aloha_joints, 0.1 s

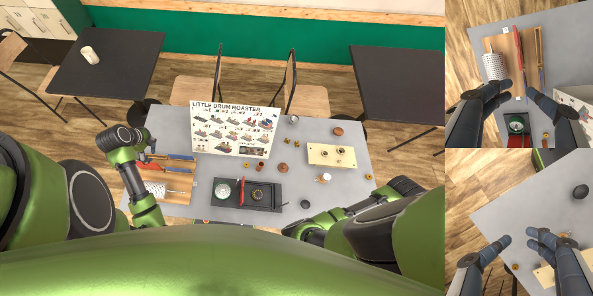R joints 62 -3 108 -32 -79 -128, 222 -602 165, -1 0 -100, 41 91 0, 23, tips 0 -21 145, 12 20 146, -12 20 147. L joints 30 -15 131 23 -90 141, 355 337 227, -10 2 -99, 96 -25 -10, 21, tips 0 20 146, 12 -19 146, -12 -19 146. Torso joints 782. Base. Camera 91 5 957, 40 4 -91, 10 -100 0
[0.516, -0.267, 2.280, 0.406, -1.564, 2.464, 0.17, 0.000, 0.020, 0.146, 0.012, -0.019, 0.146, -0.012, -0.019, 0.146, 1.073, -0.053, 1.877, -0.553, -1.384, -2.242, 0.18, 0.000, -0.021, 0.145, 0.012, 0.020, 0.146, -0.012, 0.020, 0.147, 0.782, 0.000, 0.000, 0.000]

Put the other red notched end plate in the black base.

[0.676, -0.217, 2.147, 0.388, -1.477, 2.452, 0.17, 0.000, 0.019, 0.146, 0.012, -0.018, 0.146, -0.012, -0.018, 0.146, 1.073, -0.053, 1.878, -0.553, -1.384, -2.241, 0.19, 0.000, -0.021, 0.145, 0.012, 0.020, 0.146, -0.012, 0.020, 0.147, 0.782, 0.000, 0.000, 0.000]
